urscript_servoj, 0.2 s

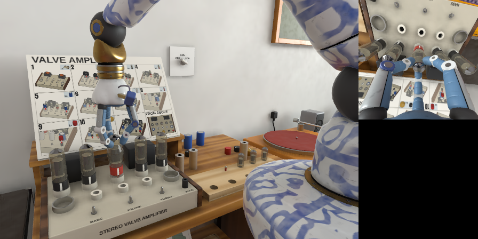R joints -52 32 -13 94 7 54 -32, 447 332 964, 1 0 -100, 36 93 1, 20, tips 0 -16 146, 16 10 146, -16 9 146. Torso joints 548. Base. Camera -84 456 1151, 84 -48 -25, -49 -87 1
servoj([-0.9087, 0.5549, -0.2286, 1.6353, 0.1243, 0.9438, -0.5642])
rq_move(220)
set_thumb([0.000, -0.016, 0.146])
set_index([0.016, 0.010, 0.146])
set_middle([-0.016, 0.009, 0.146])
set_torso([0.548])
set_base([0.000, 0.000, 0.0000])

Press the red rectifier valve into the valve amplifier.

servoj([-0.9043, 0.5765, -0.2238, 1.6417, 0.1287, 0.9195, -0.5674])
rq_move(246)
set_thumb([0.000, 0.008, 0.132])
set_index([-0.013, -0.007, 0.125])
set_middle([0.014, -0.008, 0.124])
